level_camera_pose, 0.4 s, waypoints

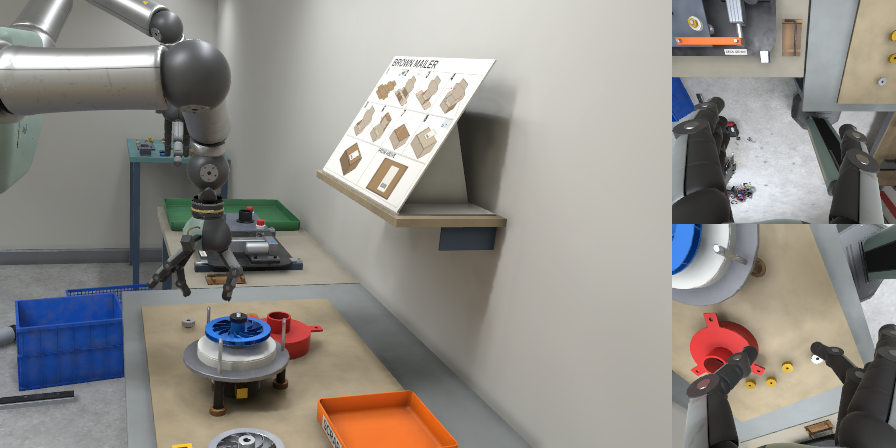R -215 438 1198, 2 100 0, -99 2 16, 62, tips 0 -41 145, 23 100 131, 0 39 147, -23 99 133. L -375 248 1628, 0 100 0, 24 0 -97, 126, tips 0 76 145, 23 -74 147, 0 -74 147, -23 -74 147. Base. Camera 572, 2 23 97, 100 -8 0
R446610549502600500401502516062t500500500i500500500m500500500r500500500 L406562657500600500524500403126t500500500i500500500m500500500r500500500 B500500500

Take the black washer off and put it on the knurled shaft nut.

R459597525501600499443501582066t500498500i500502499m500502500r500504496
